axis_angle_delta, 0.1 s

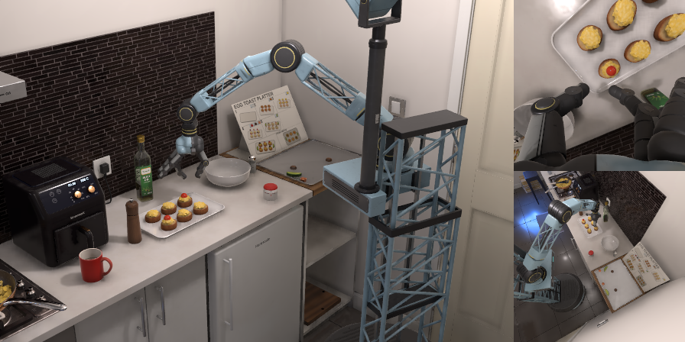R 628 581 147, 1 1 -100, 30 95 1, 34, tips 0 -30 176, 30 125 157, 0 27 179, -30 122 159. Camera -1778 1578 1354, 80 -43 -42, -48 -88 0

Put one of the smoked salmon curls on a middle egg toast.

position: -0.1 -0.7 0.5; rotation: -0.75 0.45 -0.48 0.5; gripper: 3.4; thumb: 0.0 0.0 0.0; index: 0.0 0.0 0.0; middle: 0.0 0.0 0.0; ring: 0.0 0.4 -0.4
